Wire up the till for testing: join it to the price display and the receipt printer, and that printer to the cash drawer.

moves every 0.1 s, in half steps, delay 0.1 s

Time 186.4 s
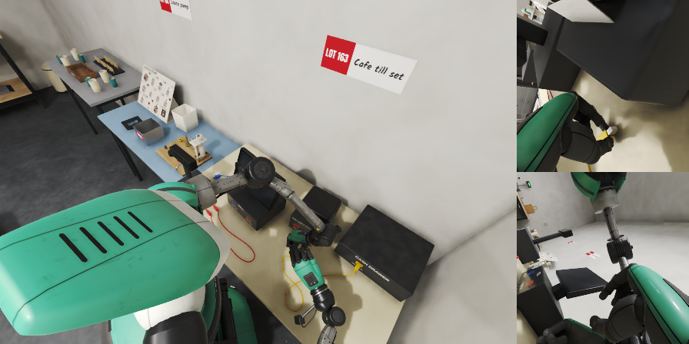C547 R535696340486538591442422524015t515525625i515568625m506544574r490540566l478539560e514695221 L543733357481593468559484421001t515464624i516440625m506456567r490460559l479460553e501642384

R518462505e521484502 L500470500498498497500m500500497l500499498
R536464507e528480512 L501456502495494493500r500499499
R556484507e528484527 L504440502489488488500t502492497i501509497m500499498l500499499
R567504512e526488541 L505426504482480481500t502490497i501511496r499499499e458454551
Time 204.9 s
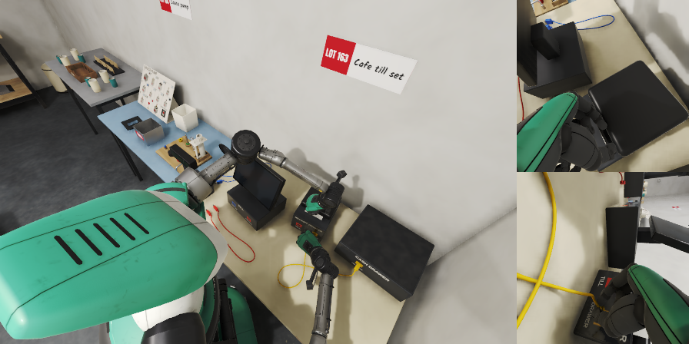C547 R557726365542569559419500558000t516535623i517555623m507545566r490541558l478541554e531680247 L569699387546589501573462443013t515474624i515436623m506457574r490459566l478461559e491624395

Rt499492501i499507501l501499503 Li493467501
Rt500497500m500500501l500500501
Rt500500501l500500501
Rt500501500
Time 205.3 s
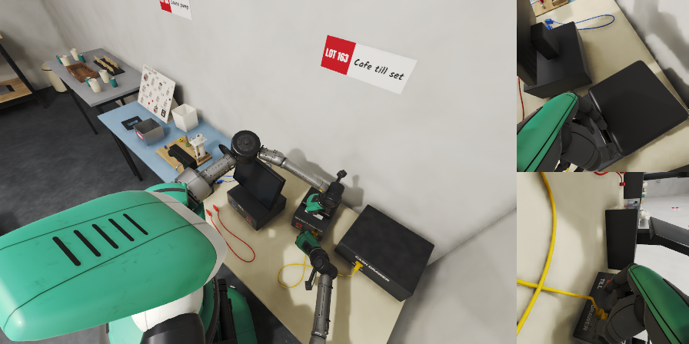C547 R556726365542569559418500558017t515524624i515569625m506544574r490540566l479539559e531680247 L569699387546589501573462444013t515474624i515436623m506457574r490459566l478461559e491624395

hold
hold
Li494468501
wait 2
L504538502i494468502
R508506504
hold
Li495468502
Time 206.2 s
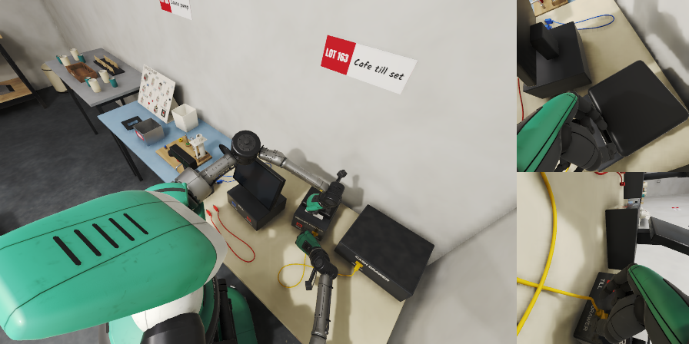C547 R557726365542569559418500558016t515525624i515569625m506544574r490540566l478539560e531680247 L570699387546589501573462444013t515474624i515437623m506457574r490459566l478461559e491624395

hold
hold
hold
R504494502 L501534502i495467501
R504484502 L501526502
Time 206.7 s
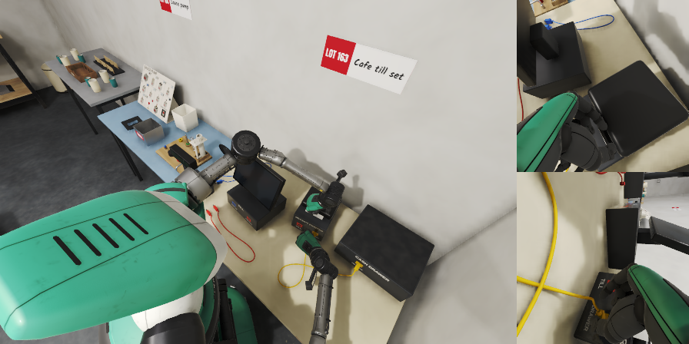C547 R557726365542569559418500558016t515525624i515569625m506544574r490540566l478539560e531680247 L570699387546589501573462444012t515474624i515437623m506457574r490459566l478461559e491624395

R504470502 L501512502i496466501
R501460502 L499496503i496467501
R500462500 L498482504
R498474501 L495476503i497478499
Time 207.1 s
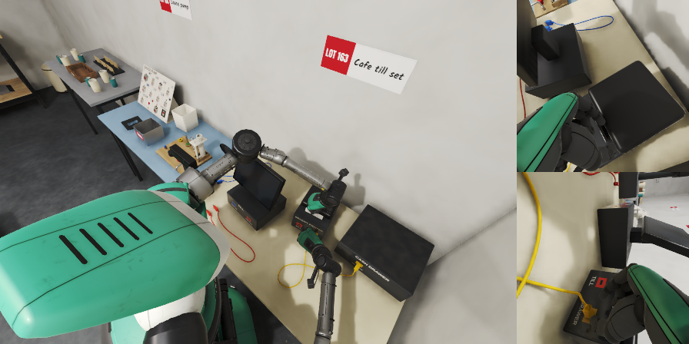C547 R557720365542569559419500558016t515525624i515569625m506544574r490540566l478539560e533678245 L570697387546589500573462443018t515474624i514426626m506457574r490459566l478461559e491623395

R498488501 L497478502i499492499
L500480500i502517501
L501490497i503525501
L501496497i503522500
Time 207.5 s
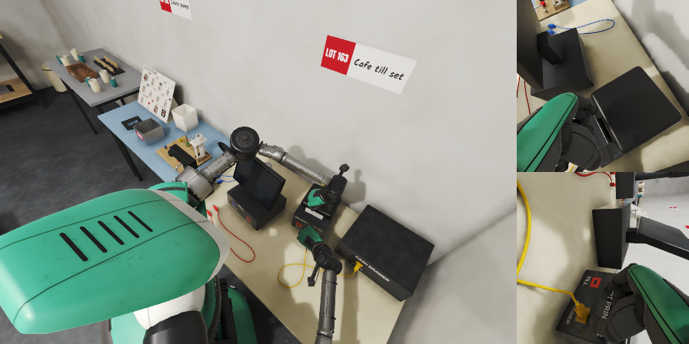C547 R557717365542570559419500558016t515525624i515569625m506544574r490540566l478539560e533677245 L570692388546589499574462444024t515474624i513415626m506457574r490459566l478461559e489622396

Li502512499
Li501506499
hold
hold
R499500498
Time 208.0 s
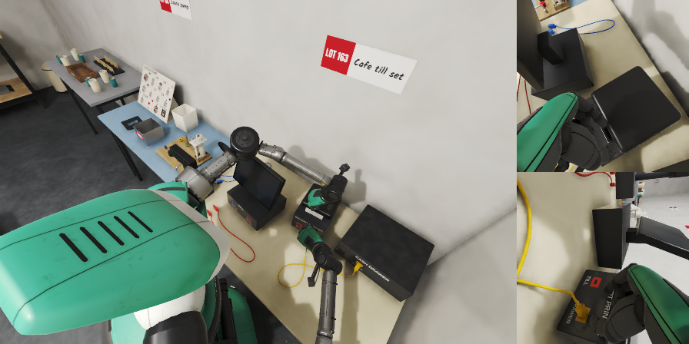C547 R557717365542570559419500558016t515525624i515569625m506544574r490540566l478539560e533677245 L570692387546589499574462444015t515474624i515432625m506457574r490459566l478461559e489621396

R495498496
R495498496
R496498498
hold
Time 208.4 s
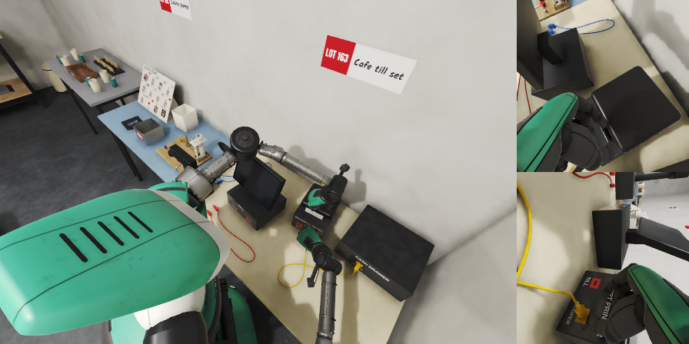C547 R556717364542570559419500558016t515525624i515569625m506544574r490540566l478539560e534677244 L570692387546589499574462444015t515474624i515432625m506457574r490459566l478461559e489621396

hold
hold
R488490501499496496500t500499500i500501500 L495496489
R473480499499492491500 L489490476t500496499i500505499m500500499
R454462497500488486500e514476485 L480482458t500499500i500501500m500499500
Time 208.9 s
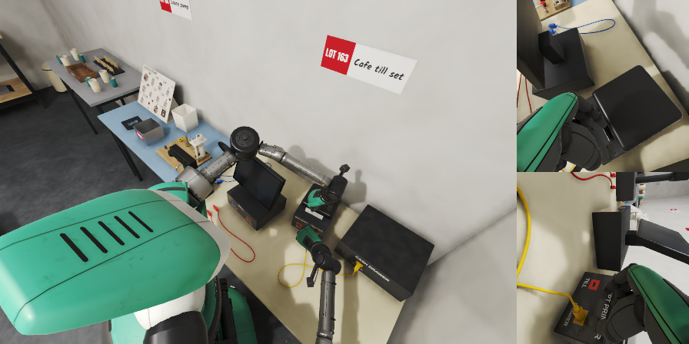C547 R555715365542569559417502556016t515525624i515569625m506544574r490540566l478539560e534676244 L569692386546589499574462444015t515474624i515432625m506457574r490459566l478461559e489621396

R436448496499482481500 L473476441t500498500i500502500e499476491
R419434495497476475500 L468470422t500492498i501508498m500500498r500500498l501500499
R408428493497474471500 L465468415t500501500i499500500m500500501r500500501l501500500
R403422494496474469500 L466468419t500494499i500506499m500500499r500500499l500500499
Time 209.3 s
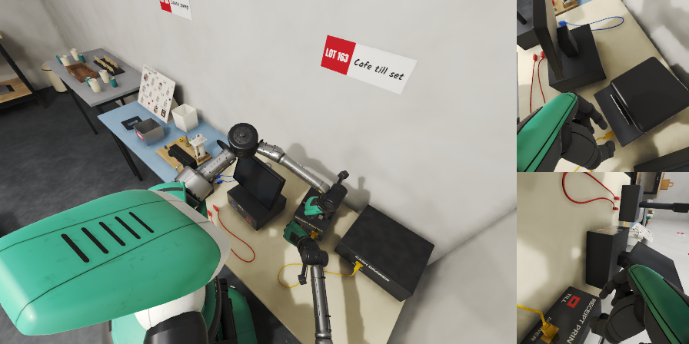C547 R540704364544563564412516544017t515524624i515569625m506544574r490540566l478539560e537671241 L564686372546589499573462444006t515469623i516438624m506456573r490459565l479461559e489617394

R405424496496472469500 L469474431t500503501i499497501m500500502r500500501l500500501
R413432497496474473500 L479482452t500497500i500503500m500501500
R427444497497480478500 L487490470t500503501i500497501m500500501
R450460498499486484500 L494494485
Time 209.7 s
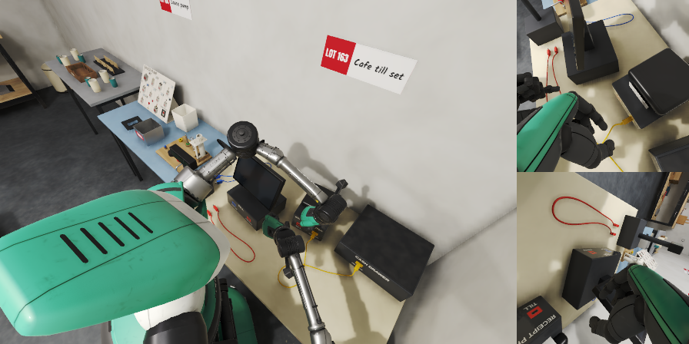C547 R521688362544555571411537527017t515524624i515569625m506544574r490540566l478539560e540662243 L558681359546589500573462444006t515468623i515438625m506457574r490459566l479461559e490613391

R467472498499490491500
R483486500499494496500
hold
hold
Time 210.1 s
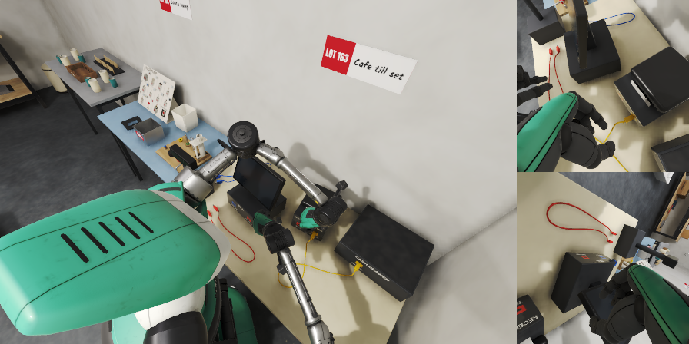C547 R515683362543552574412543521017t515524624i515569625m506544574r490540566l478539560e541658246 L558681358546589499573462444010t515471624i516436625m506456574r490459566l479461560e490613391

hold
B497498504
B488493517
B477486533
L491494494502500499500 B467479548
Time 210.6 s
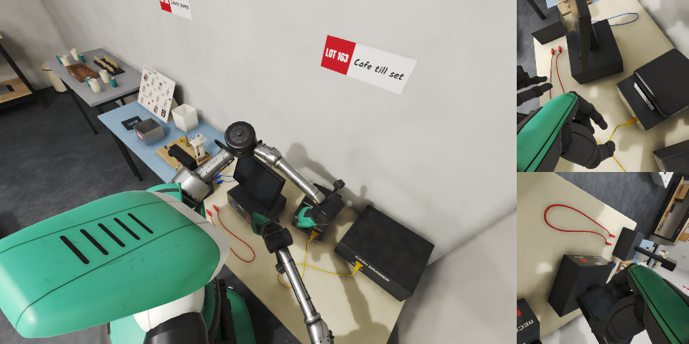C547 R512684363540553575411542518017t515524624i515569625m506544574r490540566l478539560e541658246 L554682360545589500576462447010t515471624i516436625m506456574r490459566l479461560e486613390

B460474557
B457472561
B460474557
B468479548
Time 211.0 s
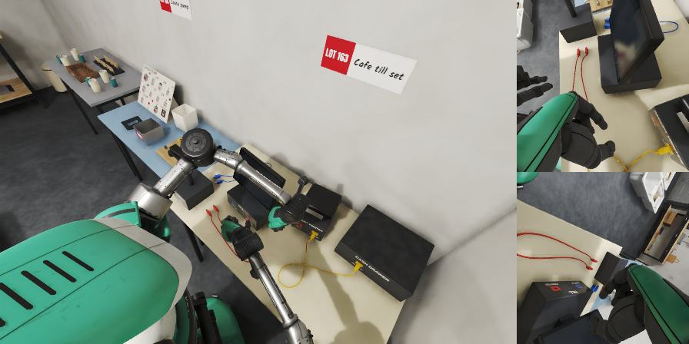C547 R484683355527552581410543503017t515524624i515569625m506544574r490540566l478539560e534658247 L526680359545589509583462460010t515471624i516436625m506456574r490459566l479461560e458613380

B478485534
B489493517
hold
hold
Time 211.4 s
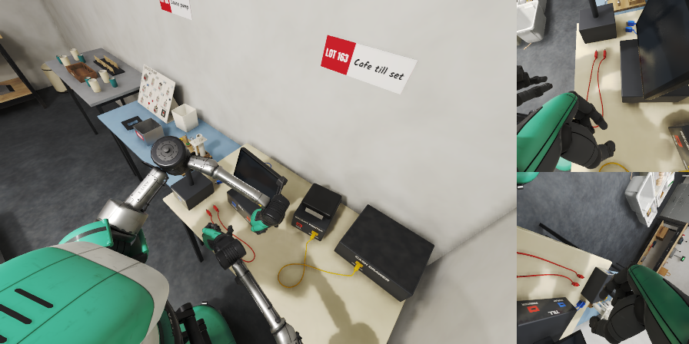C547 R472683350520552583410543495017t515524624i515569625m506544574r490540566l478539560e531658247 L514680358544589513586462467010t515471624i516436625m506456574r490459566l479461560e440613371

hold
R499498498
hold
hold
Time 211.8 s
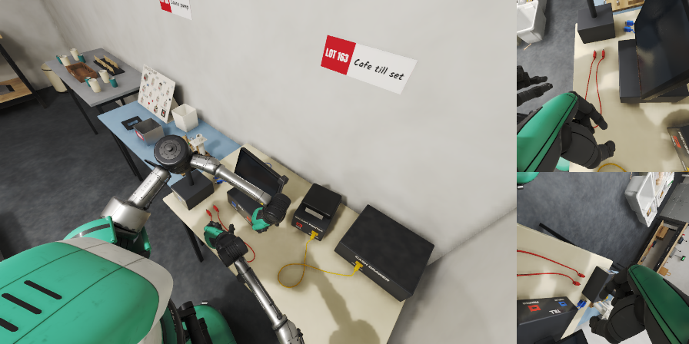C547 R473683352520553583410543495017t515524624i515569625m506544574r490540566l478539560e531658247 L515681359544589512586462467010t515471624i516436625m506456574r490459566l479461560e441613372

hold
L501502502
hold
hold
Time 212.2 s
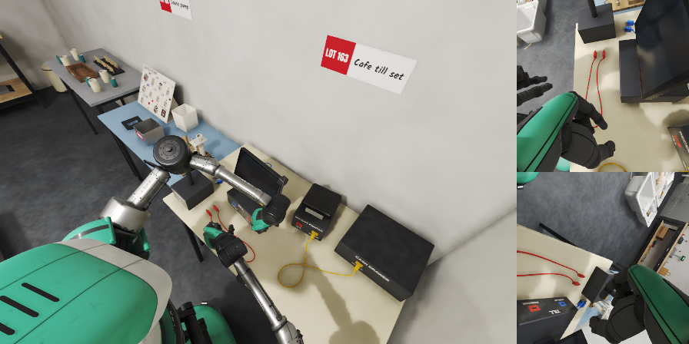C547 R473683351520553583410543495017t515524624i515569625m506544574r490540566l478539560e531658247 L515681359544589512586462467010t515471624i516436625m506456574r490459566l479461560e441613371

R499506498e500514500 L499506498e502516506
R500520500e499534503 L500520500e503542514
R501538502e502554506 L501538502e504566520
R503548501e504566507 L503550501e507578521
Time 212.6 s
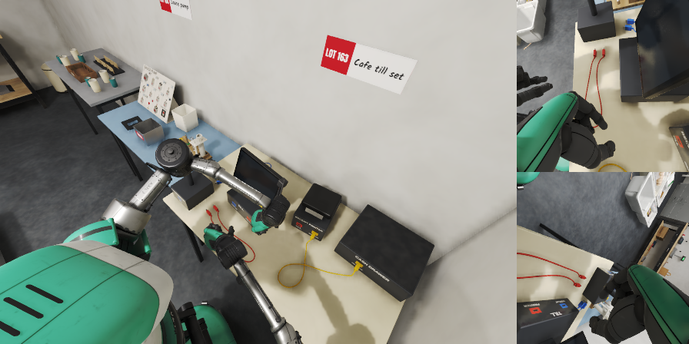C547 R473686351520553583410543495017t515524624i515569625m506544574r490540566l478539560e530661247 L515684359544589513586462467010t515471624i516436625m506456574r490459566l479461560e441617373

R503558501499500503500e504572507 L503558501498500501500e508584523
R501548502e505564509 L502550499e506574519
R500542500e505558509 L500542500e508568516
R497538499e507552508 L497538499e507562515
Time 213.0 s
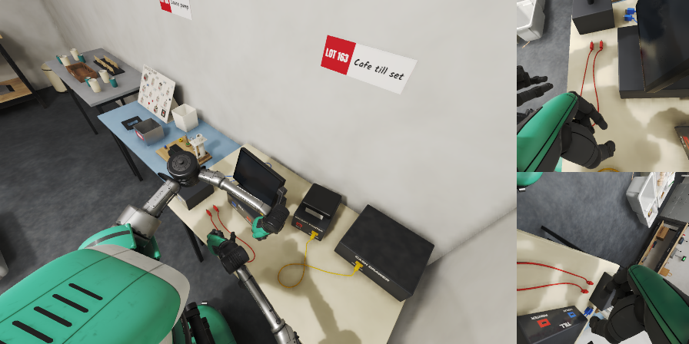C547 R473698352520553582409541495017t515524624i515569625m506544574r490540566l478539560e531676248 L515696359543589512587462467010t515471624i516436625m506456574r490459566l479461560e443633377

R499536498e508550510 L497536499e507560515
R500536500e508552512 L500538500e507564515
R500540500e508554512 L500540500e510568516
R500536500e509552514 L500534500e510568516
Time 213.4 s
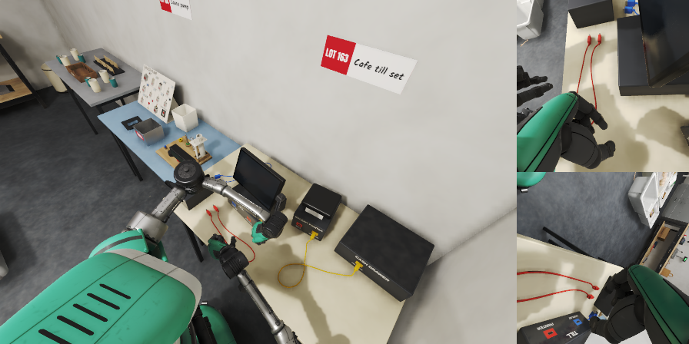C547 R473706352520553582409542495017t515524624i515569625m506544574r490540566l478539560e533687250 L515705359543589512587462467010t515471624i516436625m506456574r490459566l479461560e444647381

R499522498501500497500e510546516 L499520498502500499500e509564514
Re506524513 L497504499e505544509
R497498499 Le501518504
hold
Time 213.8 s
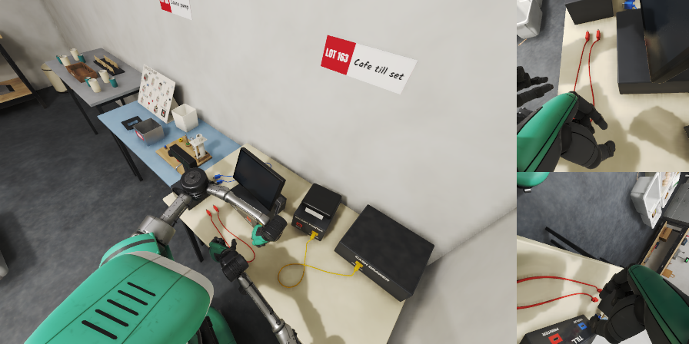C547 R473711352520553583410543495017t515524624i515569625m506544574r490540566l478539560e535696253 L515709359543589512587462467010t515471624i516436625m506456574r490459566l479461560e445660383

L499502498
hold
L502502499
L503492497503506501500
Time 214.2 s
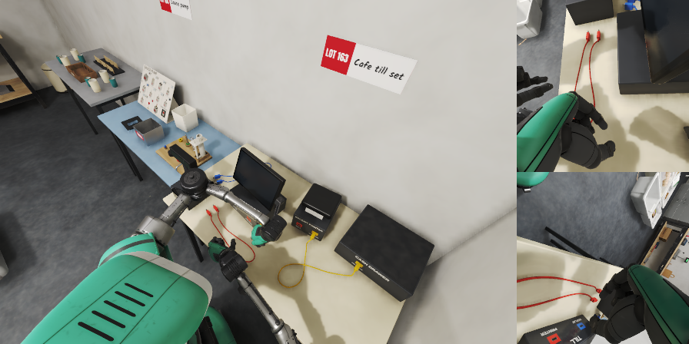C547 R473710351520552583410543495017t515524624i515569625m506544574r490540566l478539560e535696253 L515708359544589513587462467010t515471624i516436625m506456574r490459566l479461560e445660383

L504476494508512506500e509474490
L508454491517522511500e521444476
L511438488521532518500e524422466
L508428491524540519500e516416461
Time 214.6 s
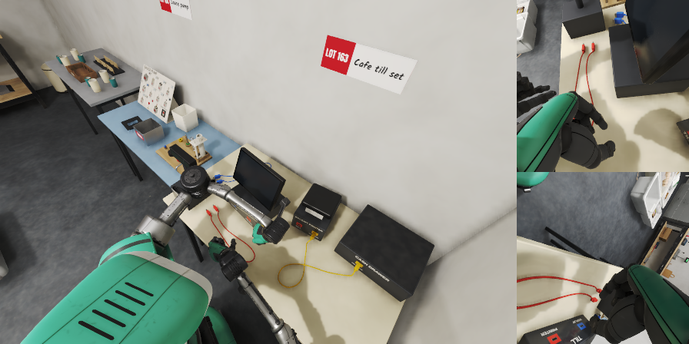C547 R473710352520553583410543495017t515524624i515569625m506544574r490540566l478539560e535696253 L516703358541590514584468457010t515471624i516436625m506456574r490459566l479461560e448654381

L497428499522542520500e493418468
L472442516510540518500e458428489
L445464538496536514500e422460520
L421486561482530508500e385500552
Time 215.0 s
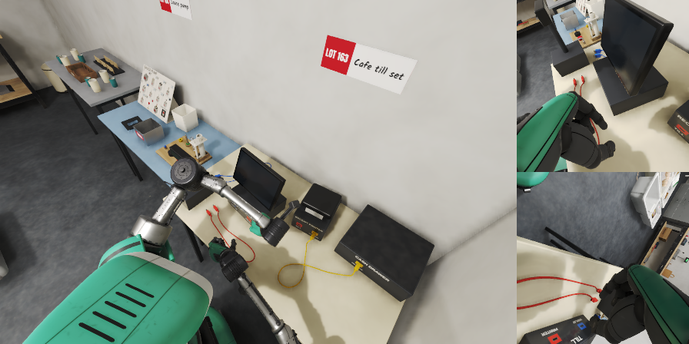C547 R473710351520552583410543495017t515524624i515569625m506544574r490540566l478539560e535696253 L513688359532594514568487428010t515471624i516436625m506456574r490459566l479461560e446637375

L404504577470524506500
L395514582466520505500
L393516583465520508500
L397518582467522507500
